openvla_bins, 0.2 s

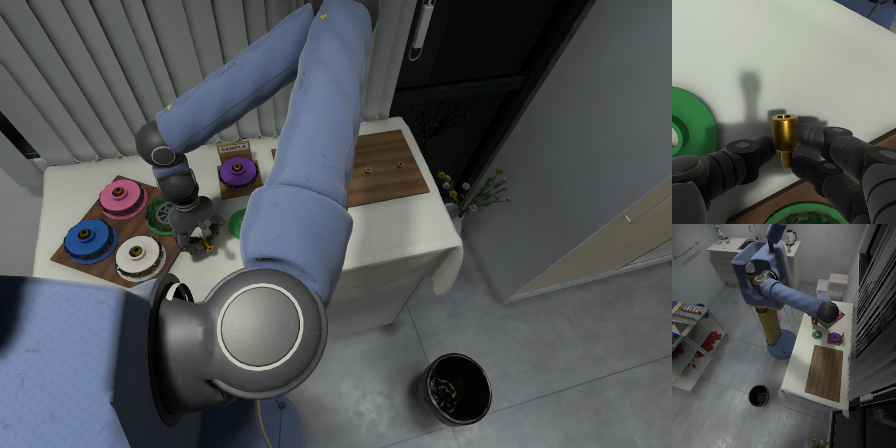R -359 42 1047, -7 51 86, -80 48 -36, 15, tips 0 -19 176, 15 20 178, -15 17 178. Base. Camera 1908, 7 -51 -86

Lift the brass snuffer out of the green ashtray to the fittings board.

127 139 145 128 129 128 1 128 128 128 128 128 128 128 128 128 128 128 128
